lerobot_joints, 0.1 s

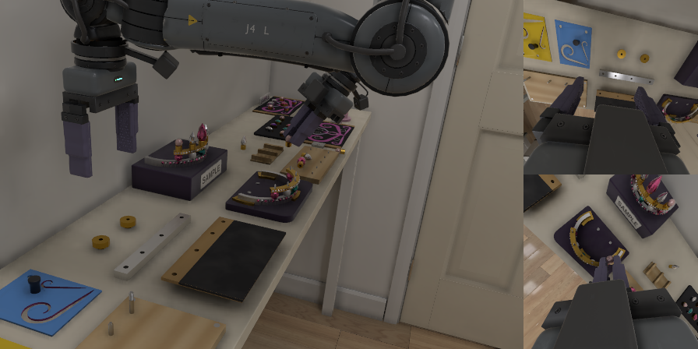R joints 30 45 -114 114 35 -52 17, 256 -109 939, 50 24 -84, 78 -53 31, 12. L joints -1 0 4 99 -2 -98 -2, 426 269 991, 0 0 -100, 0 -100 0, 94. Torso joints 677. Base. Camera 29 817 1247, 27 -88 -38, -94 -33 8
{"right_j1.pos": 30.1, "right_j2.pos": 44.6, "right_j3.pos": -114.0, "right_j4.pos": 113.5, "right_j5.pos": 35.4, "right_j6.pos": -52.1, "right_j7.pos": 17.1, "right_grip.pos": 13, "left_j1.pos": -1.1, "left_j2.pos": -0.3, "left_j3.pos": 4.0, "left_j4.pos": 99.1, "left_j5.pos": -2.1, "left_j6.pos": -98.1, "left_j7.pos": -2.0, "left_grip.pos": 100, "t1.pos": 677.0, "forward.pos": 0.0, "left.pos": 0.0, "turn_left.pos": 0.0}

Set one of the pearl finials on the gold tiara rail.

{"right_j1.pos": 25.6, "right_j2.pos": 39.0, "right_j3.pos": -110.4, "right_j4.pos": 107.8, "right_j5.pos": 34.2, "right_j6.pos": -44.8, "right_j7.pos": 29.7, "right_grip.pos": 0, "left_j1.pos": -1.1, "left_j2.pos": -0.4, "left_j3.pos": 4.0, "left_j4.pos": 99.1, "left_j5.pos": -2.1, "left_j6.pos": -98.0, "left_j7.pos": -2.0, "left_grip.pos": 100, "t1.pos": 677.2, "forward.pos": 0.0, "left.pos": 0.0, "turn_left.pos": 0.0}
